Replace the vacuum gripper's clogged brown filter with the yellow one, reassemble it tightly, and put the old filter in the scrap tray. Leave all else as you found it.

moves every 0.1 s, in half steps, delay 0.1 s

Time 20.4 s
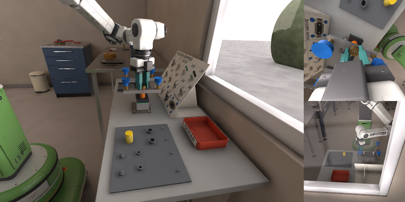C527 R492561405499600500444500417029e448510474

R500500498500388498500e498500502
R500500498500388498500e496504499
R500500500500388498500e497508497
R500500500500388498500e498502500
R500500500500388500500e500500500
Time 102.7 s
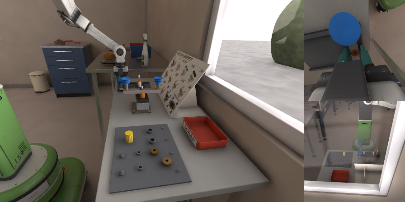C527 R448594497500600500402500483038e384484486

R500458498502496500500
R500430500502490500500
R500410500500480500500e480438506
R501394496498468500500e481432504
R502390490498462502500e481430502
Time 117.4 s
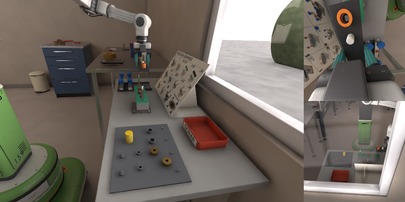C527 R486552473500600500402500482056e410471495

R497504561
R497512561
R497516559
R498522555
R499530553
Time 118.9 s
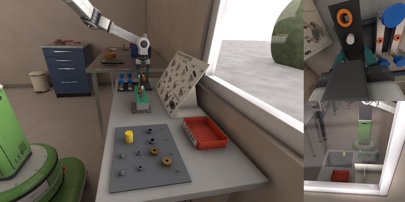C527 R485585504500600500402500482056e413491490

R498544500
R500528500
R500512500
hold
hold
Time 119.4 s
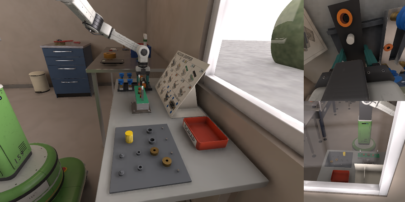C527 R485594504500600500402500482056e415495489

R498500500500500500514
hold
hold
R500500500
hold
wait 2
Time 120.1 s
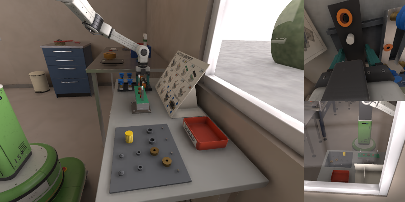C527 R485594504500600500402500482070e415495489

hold
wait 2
R500478500
R500454500
R500426500
R499410494500500500472e482444518
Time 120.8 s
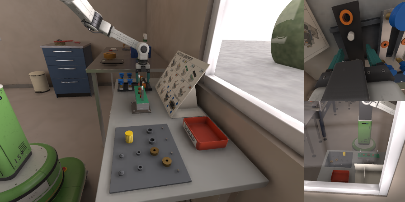C527 R485585504500600500402500482070e412490490

R500398484e479432520
R501396467
R501404447
R503416431
R505436413
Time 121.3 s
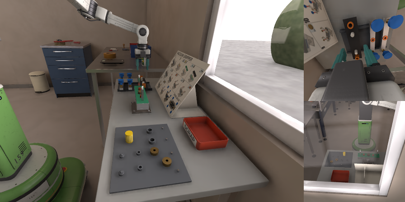C527 R485560493500600501402501482047e407475494

R503454400e511474505
R503472392e522488503
R504486388e528500502
R504496386e539510500
R504500386e549514499
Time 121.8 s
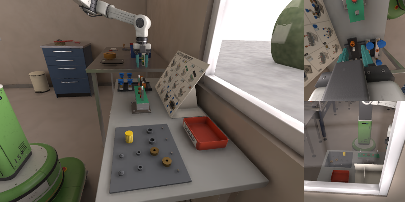C527 R486553465500600501402500482042e413472495

R504500386
R503500386
R504502388
R504510390
R504534409
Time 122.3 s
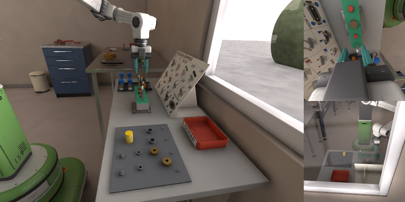C527 R488554436500600500402500482042e430480492

R501558431
R500560461
R500546484
R500524498
hold
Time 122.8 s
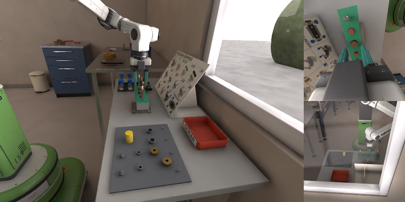C527 R488566426500600500402500482042e437490488

hold
hold
R500518500
R500538500
R498546498e502520492
R500542500e501516494
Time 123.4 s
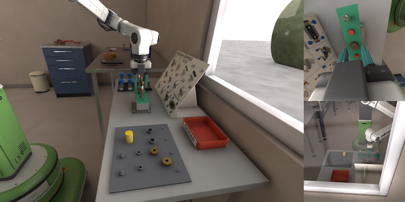C527 R488572426500600500402500482042e437492487

R500526500
R500510500
hold
R500500500500500500460
R500500500500500500460
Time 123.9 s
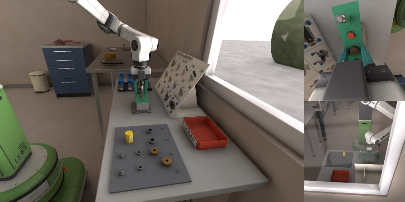C527 R488576426500600500402500482042e437494486

R500498500500500500460
hold
hold
R500500500500500500466
hold
hold
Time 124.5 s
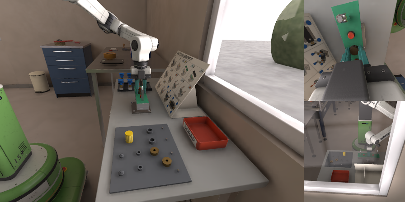C527 R488576426500600500402500482026e437494486

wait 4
R500484500
R500468500
R498456500
R500450498500498500500
R508438492500490500500
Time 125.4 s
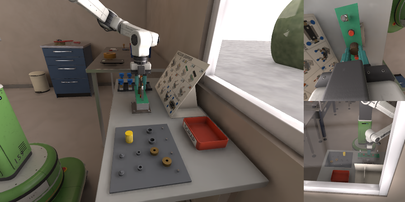C527 R488568426500600500402500481026e437490488

R520430482500478500500
R547442463500464500500
R572462442500452500500
R585482431500448500500
R588494427500448500500e599528440
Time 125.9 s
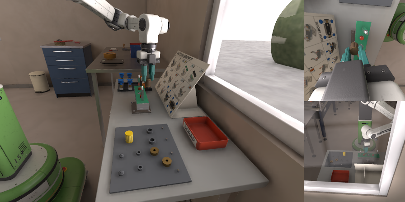C527 R502555415500600500414500450026e453492481

R588500427500448498500e594524435
R590500426500448498500e589522429
R590500428500448498500e582518426
R590500428500448498500e576512423
R590502428498448498500e571508419
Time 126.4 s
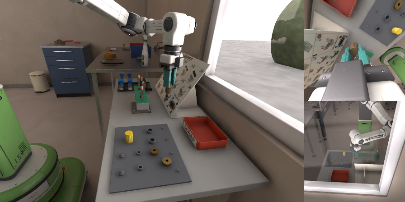C527 R525555396499600501446500416026e477497462

R590506428498448498500e567504417
R587516429500446498500
R584530433500446498500
R575554439498448498500
R565574449498450498500
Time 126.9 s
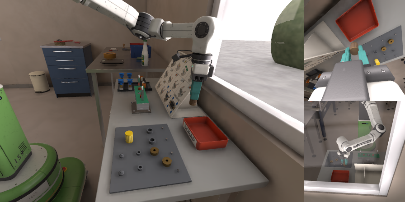C527 R548562378499600500492500400026e492499438

R547592463500456498500
R534602477501466496500e505528438
R519596490501480496500
R509578498
R502554500
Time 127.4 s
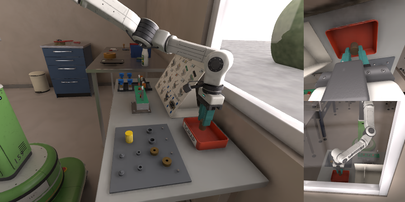C527 R555586372500600500518500402026e494507422

R502532502
R502514502500500500500
hold
hold
R500500500500500500514
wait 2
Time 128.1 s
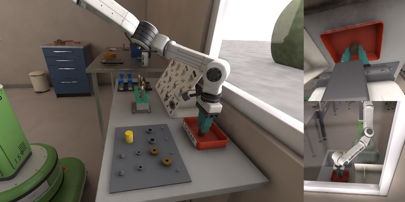C527 R555590372500600500518500402026e493508421

hold
hold
hold
hold
hold
R500482500
